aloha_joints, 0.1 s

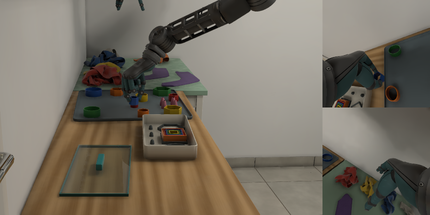R joints 47 86 -62 137 -135 61 -118, 432 -299 349, 1 1 -100, 100 0 1, 96, tips 15 -12 123, 21 106 124, 4 106 125, -13 107 122. L joints 6 62 -44 102 9 -52 83, 448 405 83, 0 0 -100, -89 -45 0, 14, tips 15 -25 124, 15 -62 125, 7 -45 63, -10 -43 56. Torso joints 546. Base. Camera 508 1805 447, -11 -96 -27, -99 11 2
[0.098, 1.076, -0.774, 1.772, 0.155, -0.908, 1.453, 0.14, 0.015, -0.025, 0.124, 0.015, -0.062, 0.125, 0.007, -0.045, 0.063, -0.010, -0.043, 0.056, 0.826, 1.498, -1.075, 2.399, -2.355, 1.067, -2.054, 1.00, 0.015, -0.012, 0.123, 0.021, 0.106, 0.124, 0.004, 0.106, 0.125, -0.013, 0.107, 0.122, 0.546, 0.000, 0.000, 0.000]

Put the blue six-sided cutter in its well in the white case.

[-0.032, 1.226, -0.737, 1.815, 0.153, -0.800, 1.558, 0.00, 0.017, -0.044, 0.119, 0.018, -0.045, 0.119, 0.007, -0.045, 0.063, -0.010, -0.043, 0.056, 0.826, 1.497, -1.075, 2.399, -2.356, 1.069, -2.054, 1.00, 0.015, -0.012, 0.123, 0.021, 0.106, 0.124, 0.004, 0.106, 0.125, -0.013, 0.107, 0.122, 0.546, 0.000, 0.000, 0.000]
